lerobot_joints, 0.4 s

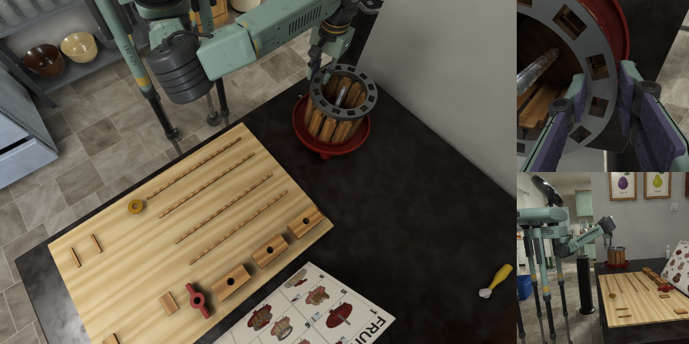R joints 15 115 -76 110 -62 94 164, 523 307 964, 0 0 -100, -91 -42 0, 27. Torso joints 590. Base. Camera 938 -102 1551, -36 19 -91, 46 89 0
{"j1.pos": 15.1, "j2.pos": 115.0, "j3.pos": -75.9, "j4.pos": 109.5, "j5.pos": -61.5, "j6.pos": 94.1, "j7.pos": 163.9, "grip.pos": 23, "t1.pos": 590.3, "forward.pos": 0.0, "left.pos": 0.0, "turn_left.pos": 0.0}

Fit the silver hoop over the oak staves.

{"j1.pos": 16.3, "j2.pos": 115.3, "j3.pos": -75.8, "j4.pos": 112.3, "j5.pos": -63.8, "j6.pos": 92.1, "j7.pos": 165.1, "grip.pos": 0, "t1.pos": 590.4, "forward.pos": -0.1, "left.pos": 0.1, "turn_left.pos": 0.0}
